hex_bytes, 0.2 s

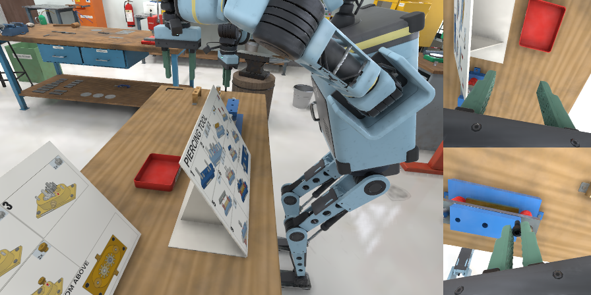R 36 348 997, 0 100 0, -32 0 95, 12. L -105 219 683, 1 100 0, -99 1 12, 57. Base. Camera 1380, 3 56 83, 100 -5 0

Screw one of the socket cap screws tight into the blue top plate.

86A56875E7FE802446FFF8008008008008008007BC800800800
